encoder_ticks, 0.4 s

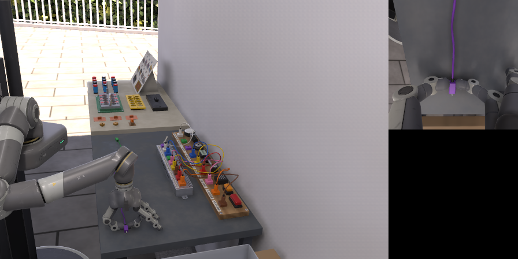R joints 75 111 91 118 114 -123 -122, 513 -106 3, 2 1 -100, 90 44 2, 10, tips 0 -19 157, 30 118 163, 0 14 159, -30 118 163. Torso joints 772. Base. Camera 910 -1108 863, -15 91 -39, 98 19 6
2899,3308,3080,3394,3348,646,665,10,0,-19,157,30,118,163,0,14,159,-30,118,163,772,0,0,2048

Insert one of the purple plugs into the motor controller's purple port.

2891,3281,3085,3393,3377,647,675,0,0,-16,155,30,106,170,0,7,156,-30,106,171,772,0,0,2048
